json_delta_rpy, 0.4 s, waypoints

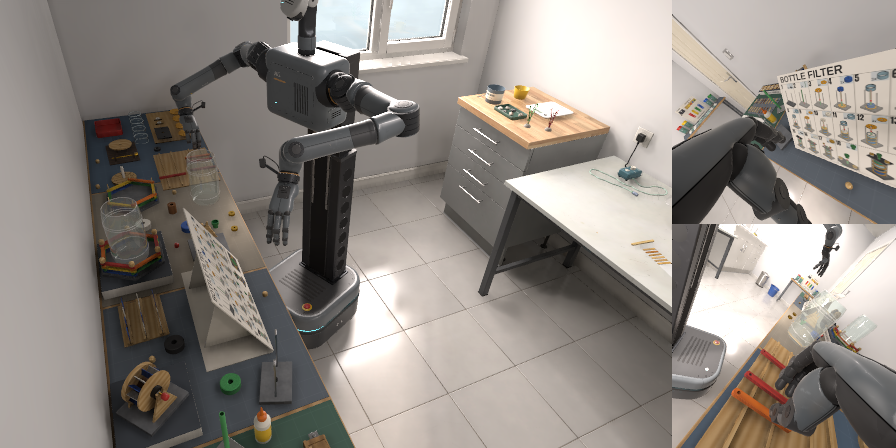R 183 -541 73, 7 12 -99, 45 88 14, 18, tips 17 29 123, 25 64 125, 6 64 124, -13 40 67. L 543 341 272, 0 1 -100, -87 -50 0, 96, tips 17 13 122, 29 -106 123, 6 -107 125, -18 -107 121. Base. Camera 1332 1136 1143, -64 -47 -61, -63 78 6

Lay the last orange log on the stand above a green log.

{"right": {"position": {"x": -1.3, "y": 2.7, "z": -49.7}, "rotation": {"roll": 0.3, "pitch": -0.1, "yaw": 1.2}, "thumb": {"thumb_x": 0.1, "thumb_y": -0.2, "thumb_z": 0.0}, "index": {"index_x": 0.1, "index_y": -0.1, "index_z": 0.0}, "middle": {"middle_x": 0.0, "middle_y": 0.5, "middle_z": -0.1}, "ring": {"ring_x": 0.0, "ring_y": 0.0, "ring_z": 0.1}}, "left": {"position": {"x": 0.8, "y": -0.3, "z": -0.4}}}
